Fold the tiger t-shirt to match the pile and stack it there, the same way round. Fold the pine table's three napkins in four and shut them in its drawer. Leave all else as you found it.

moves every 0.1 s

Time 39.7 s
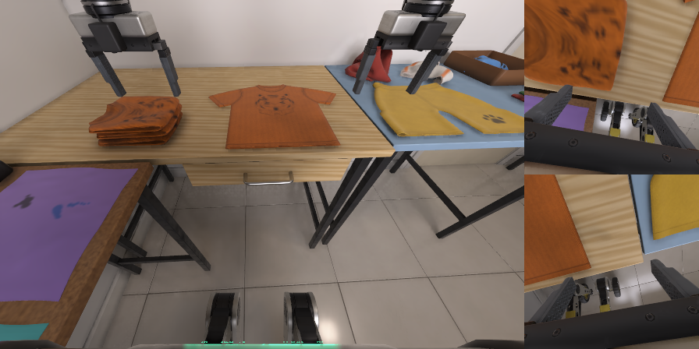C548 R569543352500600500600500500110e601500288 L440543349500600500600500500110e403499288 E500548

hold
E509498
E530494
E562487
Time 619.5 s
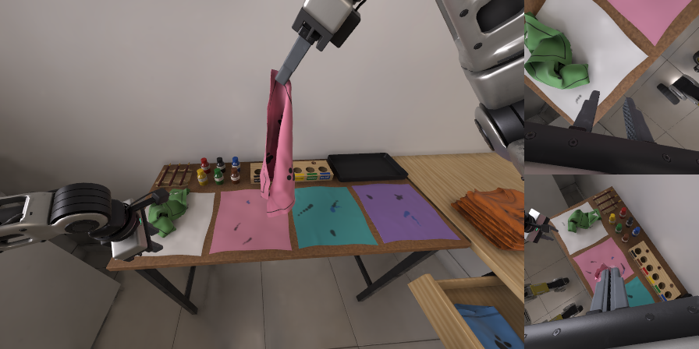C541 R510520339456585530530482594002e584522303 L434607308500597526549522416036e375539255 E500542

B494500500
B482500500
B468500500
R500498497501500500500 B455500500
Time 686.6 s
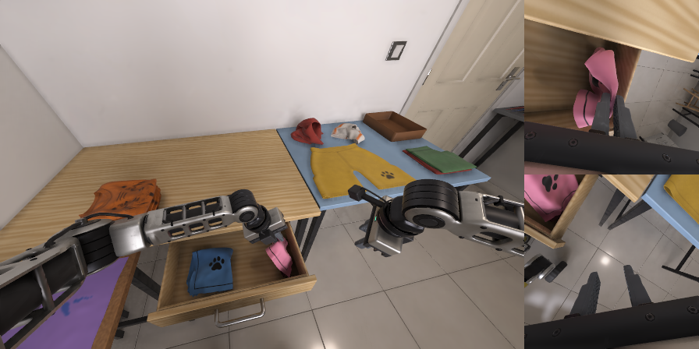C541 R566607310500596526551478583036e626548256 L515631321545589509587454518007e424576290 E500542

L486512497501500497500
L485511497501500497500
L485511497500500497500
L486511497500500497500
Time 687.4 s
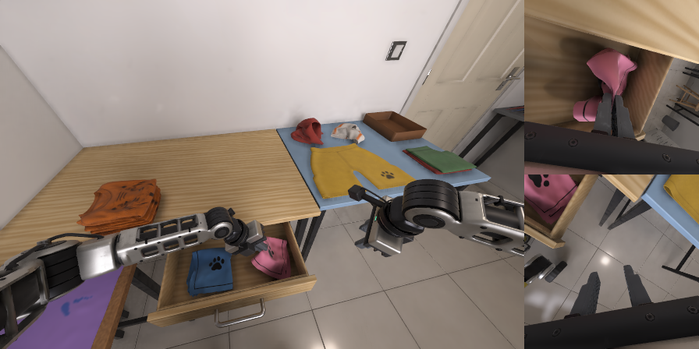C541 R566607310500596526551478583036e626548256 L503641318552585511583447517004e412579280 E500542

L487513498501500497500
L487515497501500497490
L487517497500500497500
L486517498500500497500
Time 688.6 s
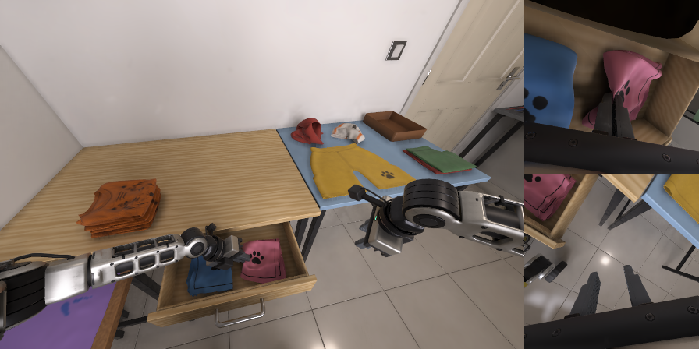C541 R566606310500596526551478583036e626548256 L489654316560579513577439515003e403580272 E500542

L500500500500500500510
L499499499500500499513
L499498499
L499497500500500500508
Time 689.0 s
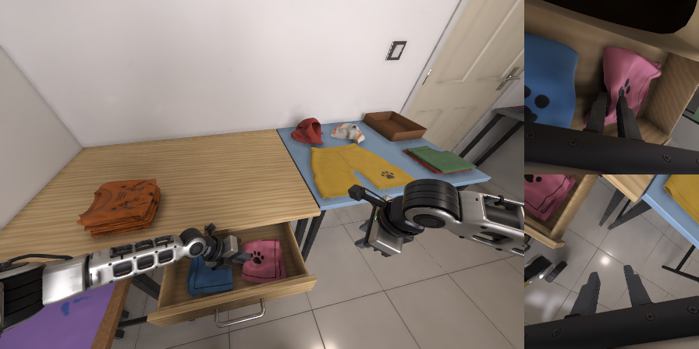C541 R566606310500596526551478583036e626548256 L489653316561578513577438515024e402579271 E500542

L499496500
L497496499
L494495499
L491495498
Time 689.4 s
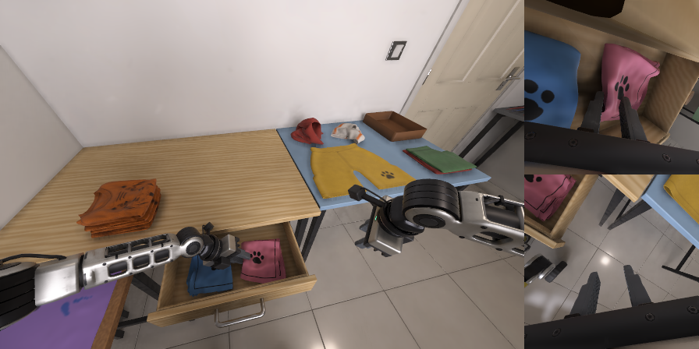C541 R566606310500596526551478583036e626548256 L487651315560579513577438515024e401578271 E500542

L489494498
L489492498
L490489498
L493487499
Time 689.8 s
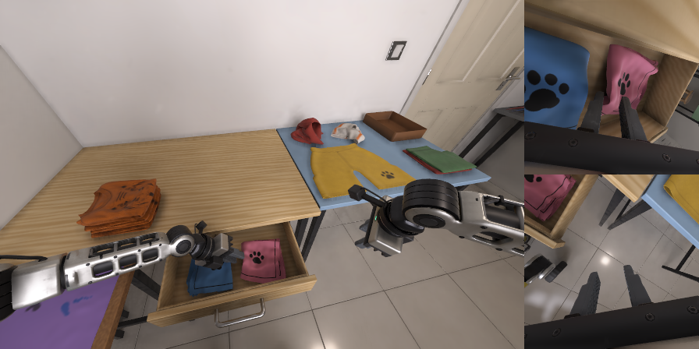C541 R566606310500596526551478583036e626548256 L482647314560579513577438515024e396575269 E500542

L495484499
L495482499
L495480499
L494479498500500500503
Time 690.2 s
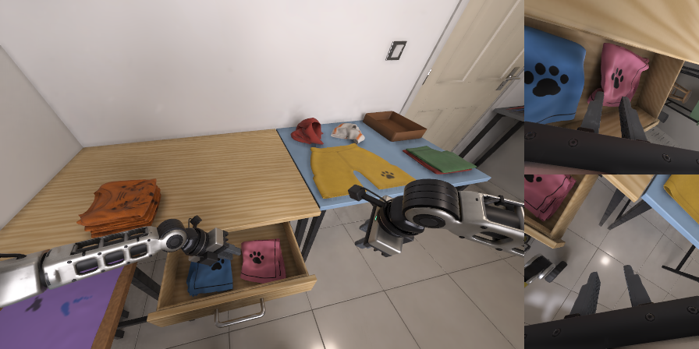C541 R566606310500596526551478583036e626548256 L480639314561579513577438515024e392571268 E500542

L491475497502504503500
L489472497504509506500
L486470496504511508500
L484469495504511508503
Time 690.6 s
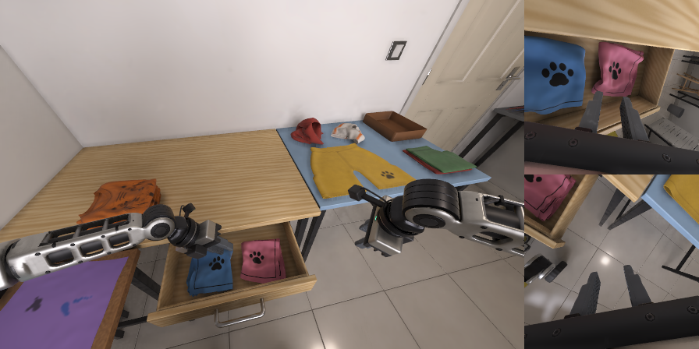C541 R566606310500596526551478583036e626548256 L475627312554583510584445502030e388564267 E500542

L483471494505511508500
L483475494505511508500
L483481495505512508500
L483487496506513509500
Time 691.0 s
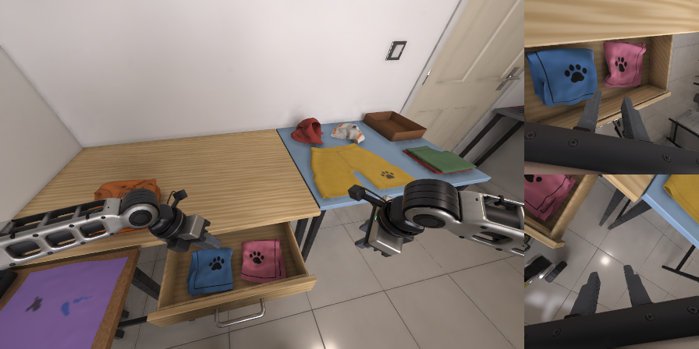C541 R566606310500596526551478583036e626548256 L467617310545589508588457483030e383556266 E500542

L482489497506514510500
L482489497506514511503
L482490498507514511500
L481491498507515510500
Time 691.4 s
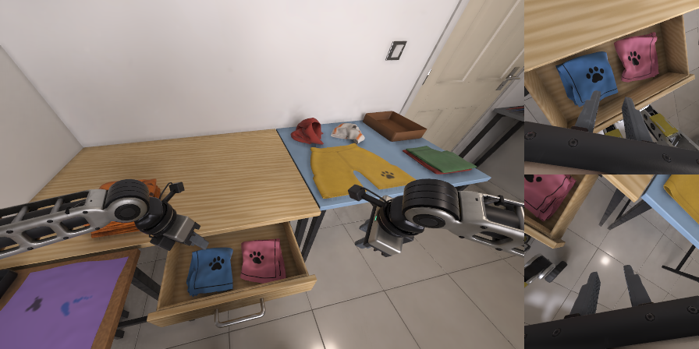C541 R566606310500596526551478583036e626548256 L459612309532594510588474460033e381552265 E500542

L480491499506514510500e496487498
L481491499506514511500
L481492500506514511500
L481493500506514510500
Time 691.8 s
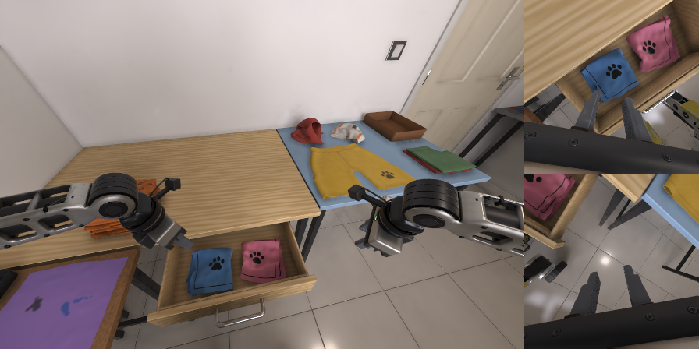C541 R566606310500596526551478583036e626548256 L450608308520597513580492440033e379547264 E500542

L480494501507514510500
L479495501507514510503
L479496502506514510500
L480496502506514511500
